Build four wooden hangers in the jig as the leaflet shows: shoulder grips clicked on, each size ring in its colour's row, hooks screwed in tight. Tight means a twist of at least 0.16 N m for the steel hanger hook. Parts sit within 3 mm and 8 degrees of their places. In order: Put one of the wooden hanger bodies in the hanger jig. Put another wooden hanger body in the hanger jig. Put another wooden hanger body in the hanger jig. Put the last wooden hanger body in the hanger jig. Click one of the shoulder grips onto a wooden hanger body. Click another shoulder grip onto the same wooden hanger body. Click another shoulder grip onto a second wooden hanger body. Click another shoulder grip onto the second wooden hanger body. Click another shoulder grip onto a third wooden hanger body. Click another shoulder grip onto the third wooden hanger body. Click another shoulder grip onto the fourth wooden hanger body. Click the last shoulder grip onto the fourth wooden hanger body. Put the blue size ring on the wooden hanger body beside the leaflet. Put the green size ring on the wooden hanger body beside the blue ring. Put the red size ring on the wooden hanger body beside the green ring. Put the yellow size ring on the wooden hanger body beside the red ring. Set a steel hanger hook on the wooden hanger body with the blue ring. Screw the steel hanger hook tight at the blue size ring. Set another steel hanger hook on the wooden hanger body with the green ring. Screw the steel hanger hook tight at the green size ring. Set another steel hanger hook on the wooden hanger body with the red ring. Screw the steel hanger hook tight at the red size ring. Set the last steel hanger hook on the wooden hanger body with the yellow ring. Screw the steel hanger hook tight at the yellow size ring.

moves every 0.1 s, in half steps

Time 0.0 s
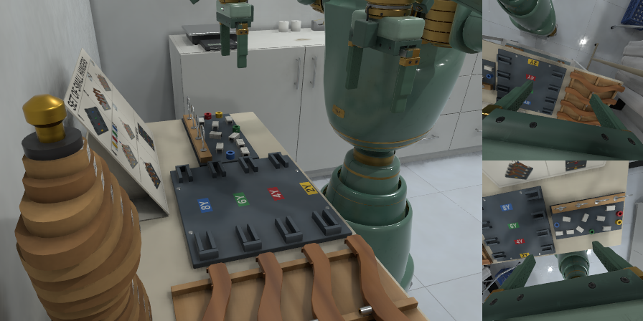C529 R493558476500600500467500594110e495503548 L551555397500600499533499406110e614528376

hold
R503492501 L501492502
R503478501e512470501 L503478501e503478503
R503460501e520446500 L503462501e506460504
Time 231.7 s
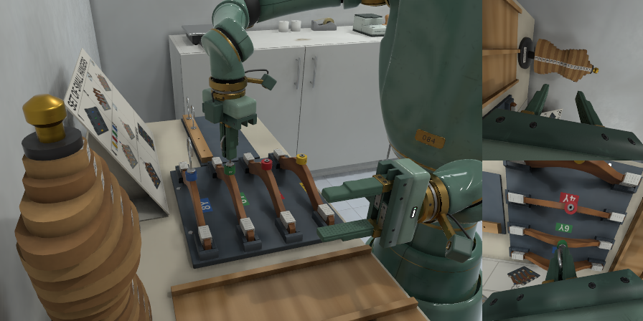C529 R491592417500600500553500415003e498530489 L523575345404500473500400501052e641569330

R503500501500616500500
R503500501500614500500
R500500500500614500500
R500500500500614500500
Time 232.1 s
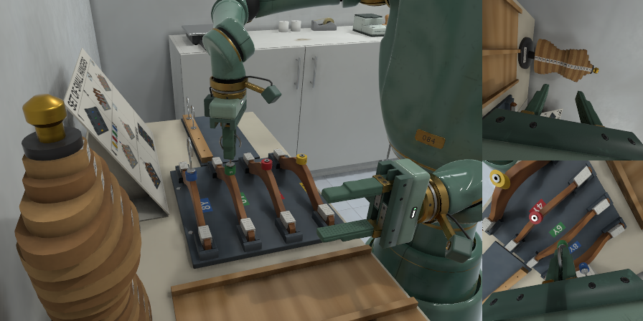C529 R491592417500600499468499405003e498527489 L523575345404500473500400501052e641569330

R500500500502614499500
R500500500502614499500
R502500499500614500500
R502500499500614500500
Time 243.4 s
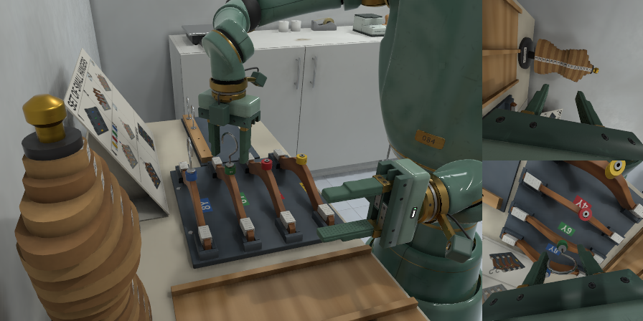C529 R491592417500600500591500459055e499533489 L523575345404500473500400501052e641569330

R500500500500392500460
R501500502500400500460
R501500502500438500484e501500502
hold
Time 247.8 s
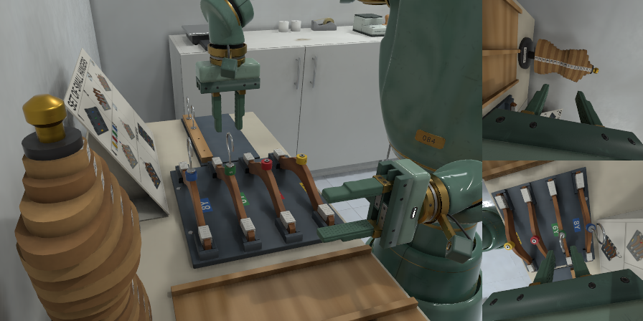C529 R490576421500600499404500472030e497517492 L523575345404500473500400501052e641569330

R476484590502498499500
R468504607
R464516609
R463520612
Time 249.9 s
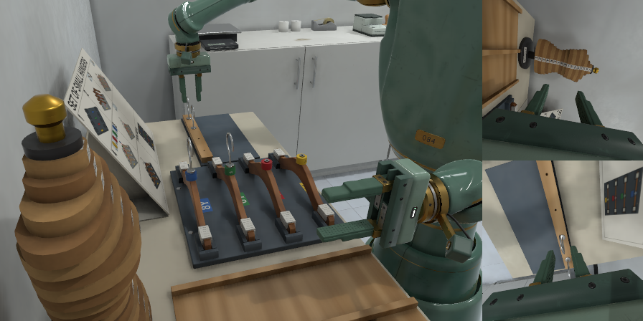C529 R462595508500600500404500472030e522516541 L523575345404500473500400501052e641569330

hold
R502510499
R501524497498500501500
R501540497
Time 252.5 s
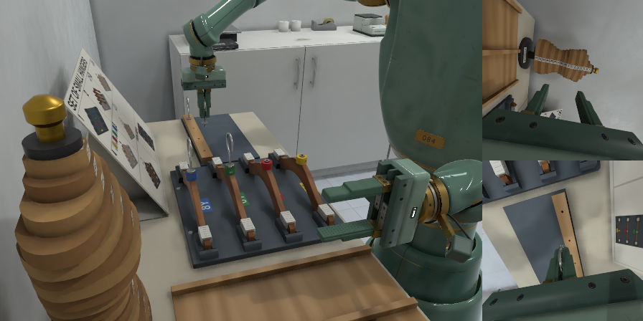C529 R474599487498600500403498475003e520518538 L523575345404500473500400501052e641569330

R559468398499504498500
R559470398499504498500
R561470397499504498500
R561468397499506498500e460508446
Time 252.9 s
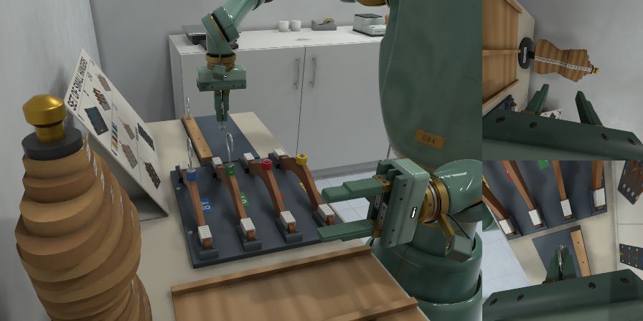C529 R487592464499600500402499479003e514520532 L523575345404500473500400501052e641569330

R559468398e456506434
R557468399499504498500e456502428
R561468397499506498500e456502419
R559468398
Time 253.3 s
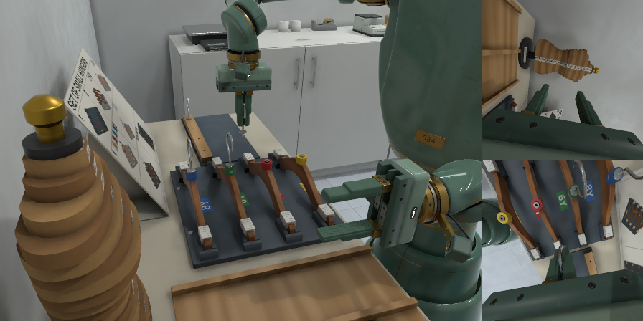C529 R500585441500600500402500482003e504521516 L523575345404500473500400501052e641569330

R558470401500504500500
R554474407500504500500
R540490433499504498500
R524508460
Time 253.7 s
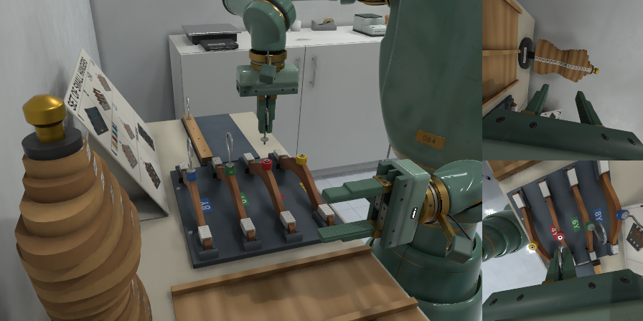C529 R510582424500600500401500485003e498520496 L523575345404500473500400501052e641569330

R510516484
R503516497
R500510500
hold
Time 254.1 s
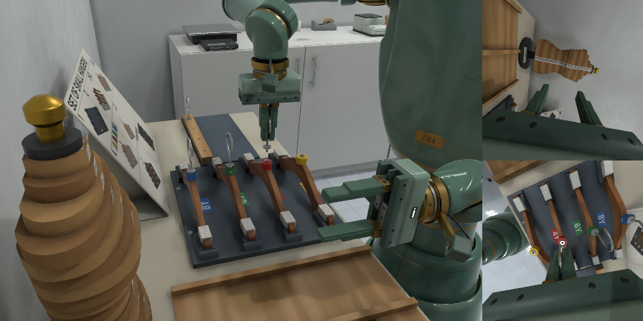C529 R510584422500600500401500485003e497522493 L523575345404500473500400501052e641569330

hold
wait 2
R503504501
R503510501
R502516499499500503500
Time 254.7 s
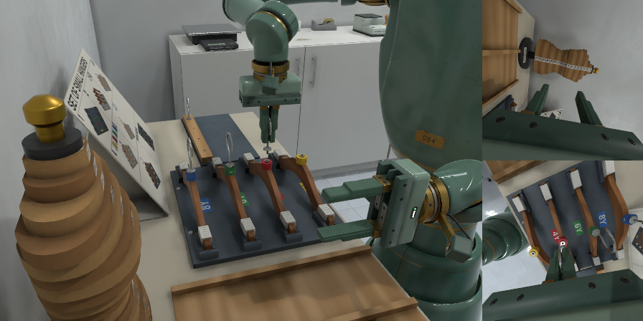C529 R510586422500600500401500485003e498523493 L523575345404500473500400501052e641569330

R500520500
R502518499
R502514499
R500512500
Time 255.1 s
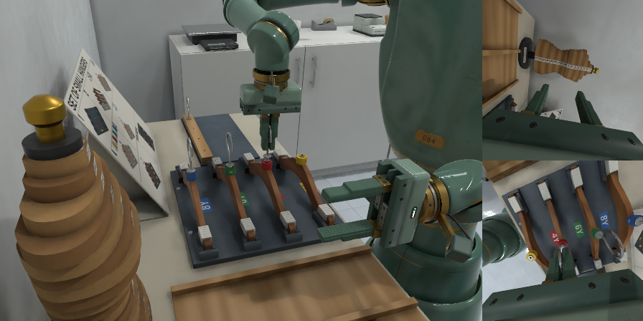C529 R511590422499600499401499485003e498525493 L523575345404500473500400501052e641569330

R501512502
R501510502
R500508500
R500506500
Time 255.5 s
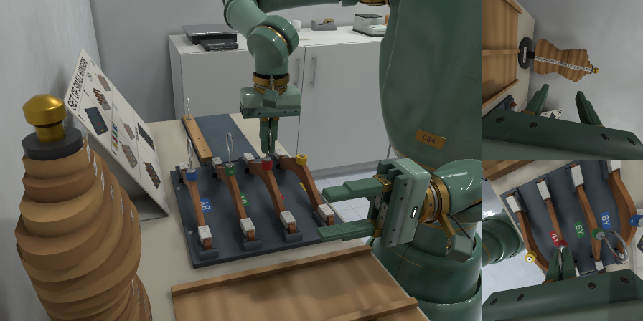C529 R511591422499600500401499485003e498526493 L523575345404500473500400501052e641569330

hold
hold
R500508500498550501500
R500508500497600499500
R500508500499614498500
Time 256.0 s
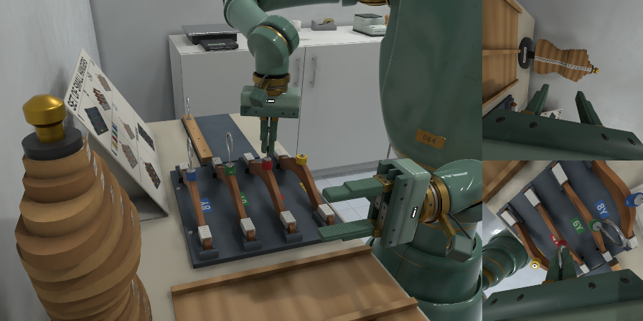C529 R511591422499600499402499522003e498525493 L523575345404500473500400501052e641569330

R500506500499618498500
R500506500497618499500
R502504499498616501500
R502502499498618501500
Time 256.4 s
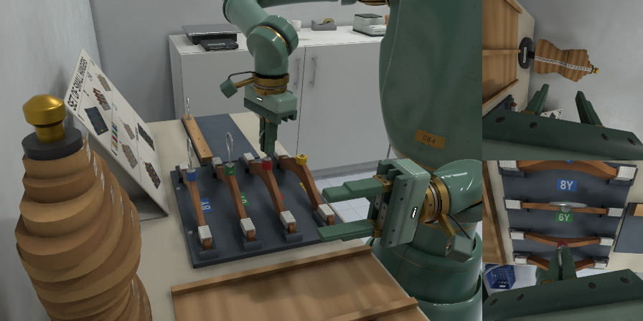C529 R511591422499600500456500590003e497522492 L523575345404500473500400501052e641569330

R500502500497616499500
R500500500499618498500
R502500499499608498500
R502500499498568501500
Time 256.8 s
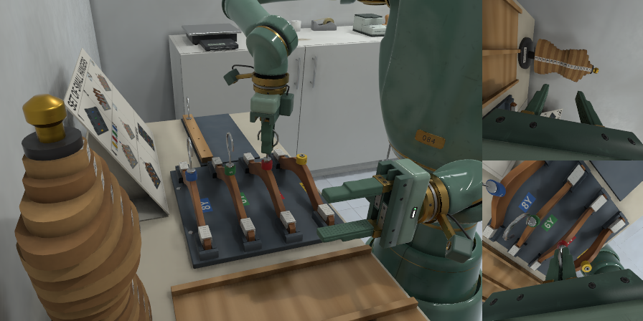C529 R510591422500600500539501592003e497519491 L523575345404500473500400501052e641569330

hold
hold
hold
R501500497499494498540
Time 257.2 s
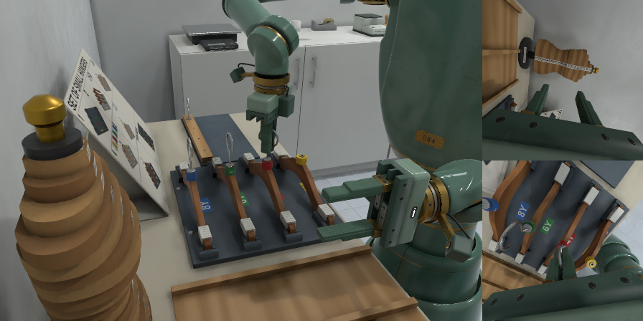C529 R511591422499600499549501587003e497519491 L523575345404500473500400501052e641569330

R501500497499484498540
R500500500500464500538
R501500502501442502500
R501500502500418500500
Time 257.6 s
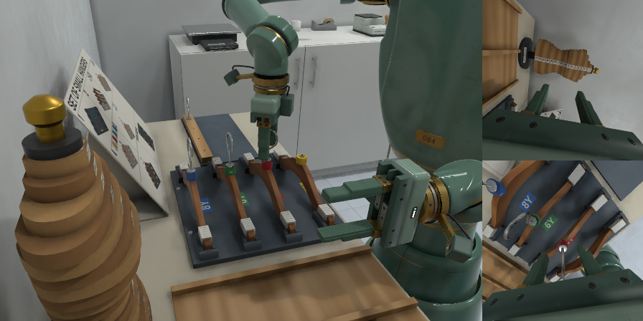C529 R511592422499600500524501597056e497520491 L523575345404500473500400501052e641569330

R500500500500400500500
R500498500500392500500
R500498500500390500500
R501500502501390502500
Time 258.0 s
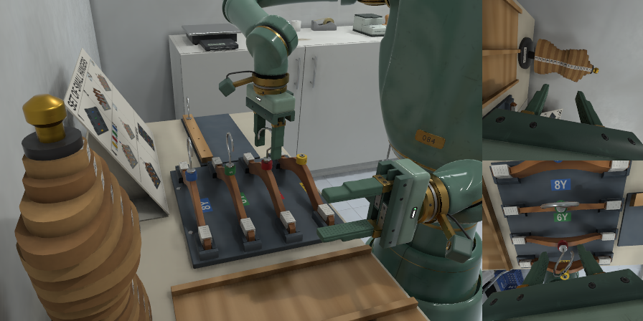C529 R510591422500600499447501585056e497523492 L523575345404500473500400501052e641569330

R503500501501390502500
R500500500500390500500
R500500500500392500500
R500500500501392502500
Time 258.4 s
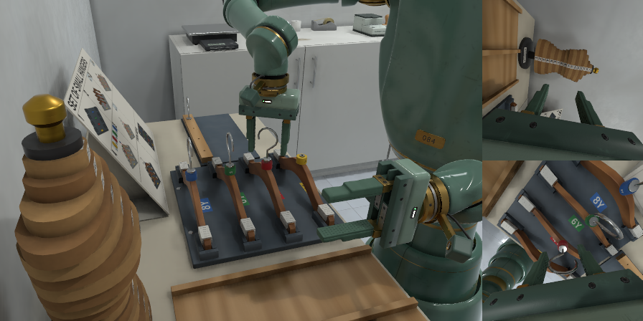C529 R510592422500600499401500517056e498526493 L523575345404500473500400501052e641569330

R500500500501392502500
R500498500500392500500
R501498502500392500500
R503500501501392502500
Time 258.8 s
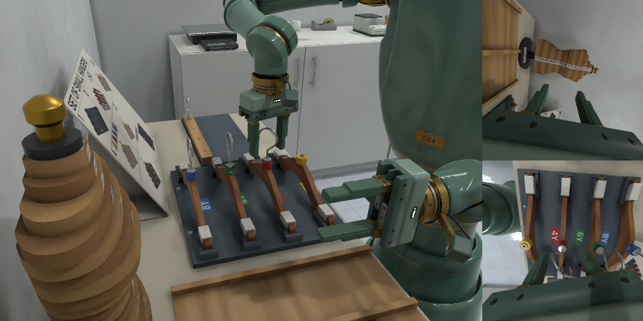C529 R510592422500600499415499447056e498528493 L523575345404500473500400501052e641569330

R503500501501390502500
R500498500500390500500
R500500500500392500500
R500500500501392502500
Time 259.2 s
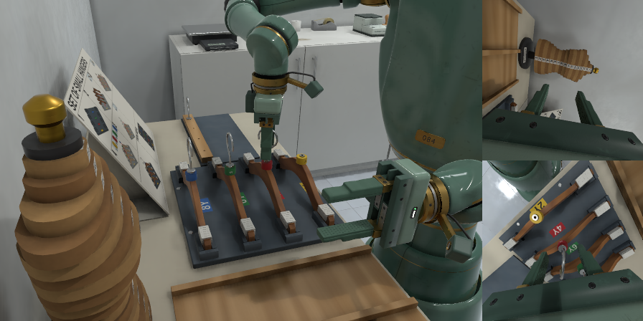C529 R511592422500600499494499400056e499531494 L523575345404500473500400501052e641569330

R500500500501390502500
R502500499500390500500
R502498499500390500500
R501498502500392500500
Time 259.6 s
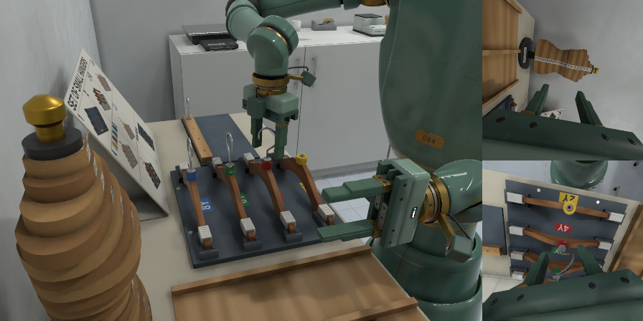C529 R511592422500600500570500429056e500534494 L523575345404500473500400501052e641569330

R501500502500392500500
R500500500500392500500
R500500500498392501460
R500500500499392503460
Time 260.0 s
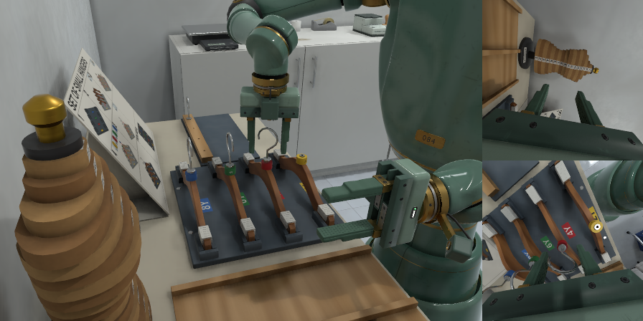C529 R510592422500600499600500504038e501537494 L523575345404500473500400501052e641569330

R501500502501398502462
R500498500500436500500
R500498500500480500500
hold
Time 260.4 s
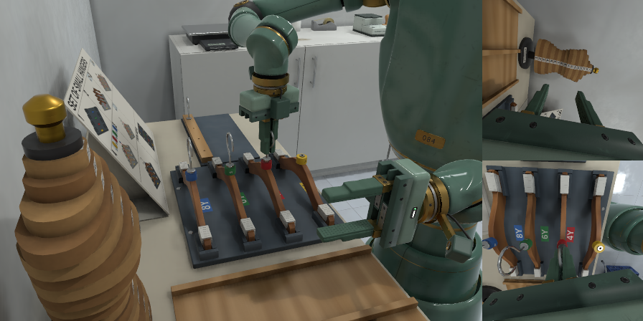C529 R511592422500600499586500551003e501539494 L523575345404500473500400501052e641569330

hold
R500500500500550500500
R500500500500598500500
R500500500500614500500
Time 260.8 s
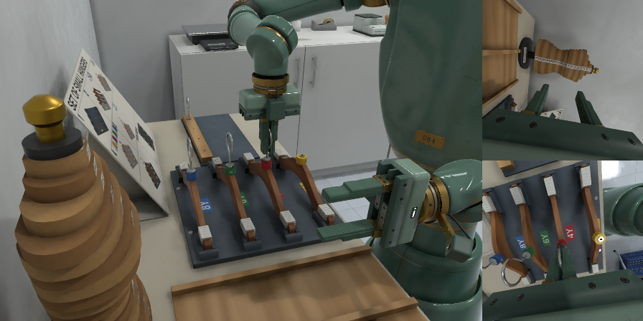C529 R510592422500600499599500517003e501537494 L523575345404500473500400501052e641569330

R501500502500616500500
R503500501500614500500
R503500501499614498500
R502500499499614498500
